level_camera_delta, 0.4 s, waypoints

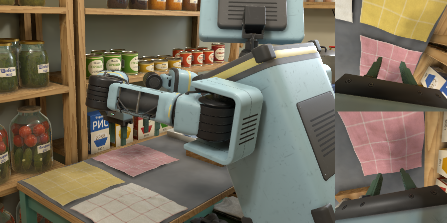R -53 476 1520, -1 100 0, -76 0 65, 49. L -173 473 1385, 0 100 0, -76 0 66, 49. Base. Camera 575, 1 25 97, 100 -3 0

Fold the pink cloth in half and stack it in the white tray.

R506587500500501500500 L500587505500501500500 B500500500
